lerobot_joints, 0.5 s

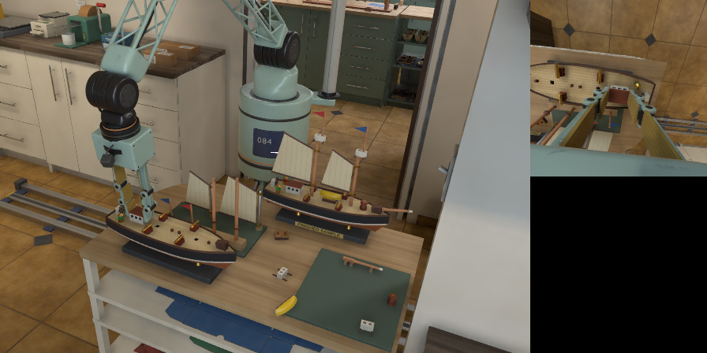R joints 17 49 87 0 52 -1, 822 -246 934, -13 4 -99, -28 -96 0, 45. Torso joints 157. Base. Camera 1814 217 1635, -87 -12 -49, -16 99 4
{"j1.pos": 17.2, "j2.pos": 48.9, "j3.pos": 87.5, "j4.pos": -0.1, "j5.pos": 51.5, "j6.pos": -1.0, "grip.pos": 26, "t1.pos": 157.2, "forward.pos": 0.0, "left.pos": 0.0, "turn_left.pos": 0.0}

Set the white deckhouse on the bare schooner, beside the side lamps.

{"j1.pos": 17.2, "j2.pos": 49.1, "j3.pos": 87.5, "j4.pos": -0.1, "j5.pos": 51.3, "j6.pos": -1.0, "grip.pos": 20, "t1.pos": 157.2, "forward.pos": 0.0, "left.pos": 0.0, "turn_left.pos": 0.0}
